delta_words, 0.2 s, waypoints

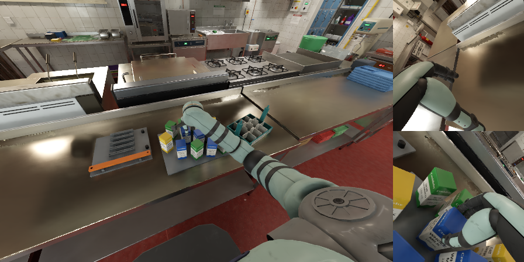R -41 468 470, 0 100 0, -28 0 96, 39, tips 13 18 106, 20 69 107, 2 69 108. L -612 234 90, 0 100 0, 88 0 -47, 81, tips 13 10 103, 18 -89 104, 3 -90 105. Base. Head -22 41. Camera 568, 2 71 71, 100 -3 0

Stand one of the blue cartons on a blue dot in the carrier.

R right 1 up 20 away 1 tipaway 0 close 15t500513498i500495500m500494499 L right 0 tipaway 0 B500500500 E501500
